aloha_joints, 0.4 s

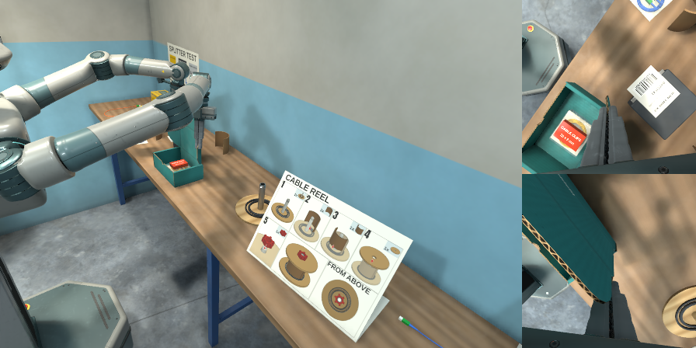R joints 108 14 -103 66 111 -99 6, 683 -101 182, -14 -12 -98, 70 -71 -1, 2. L joints 109 18 -104 68 -70 99 0, 690 147 181, -13 13 -98, 74 67 -1, 2. Torso joints 643. Base. Camera 95 -1136 755, 59 63 -51, 76 -64 8
[1.896, 0.316, -1.819, 1.190, -1.226, 1.735, -0.002, 0.01, 1.890, 0.239, -1.806, 1.160, 1.942, -1.735, 0.106, 0.01, 0.643, 0.000, 0.000, 0.000]

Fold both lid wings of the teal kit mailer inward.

[1.902, 0.322, -1.829, 1.203, -1.165, 1.710, 0.341, 0.00, 1.905, 0.243, -1.833, 1.172, 2.013, -1.697, 0.440, 0.00, 0.643, 0.000, 0.000, 0.000]
